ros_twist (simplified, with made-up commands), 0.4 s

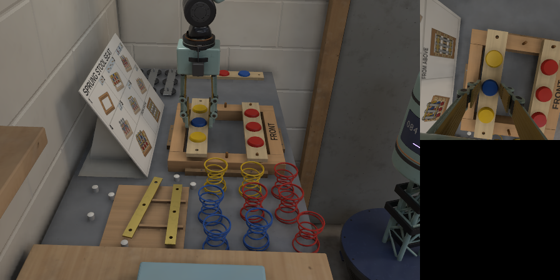R 848 -137 926, -1 0 -100, -96 29 1, 57. Base. Camera 1137 931 1575, -24 -80 -55, -96 28 2

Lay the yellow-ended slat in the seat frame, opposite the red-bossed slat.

twist: {linear: {x: 0.001, y: -0.001, z: -0.020}, angular: {x: 0.00, y: 0.00, z: 0.00}}
gripper: {position: 0.048}
cmd_vel: {linear: {x: 0.000, y: 0.000}, angular: {z: 0.000}}
